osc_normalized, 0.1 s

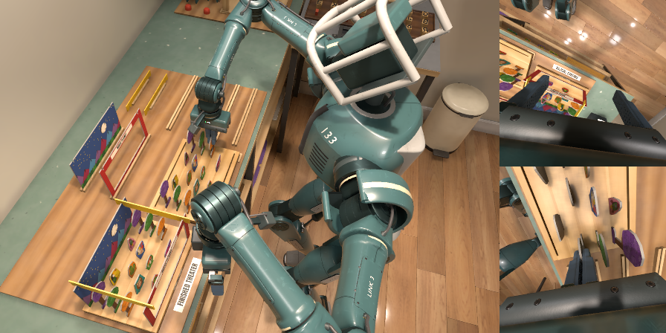R 408 -159 103, 0 1 -100, 97 -25 0, 2. L 350 327 328, 0 0 -100, 0 100 0, 110. Base. Camera 314 617 1046, -2 -58 -81, -100 -1 4

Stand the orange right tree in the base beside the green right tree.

[-0.001, 0.000, -0.010, 0.000, 0.000, 0.000, 0.99, 0.000, 0.000, 0.000, 0.000, 0.000, 0.000, -1.00, 0.000, 0.000, 0.000]
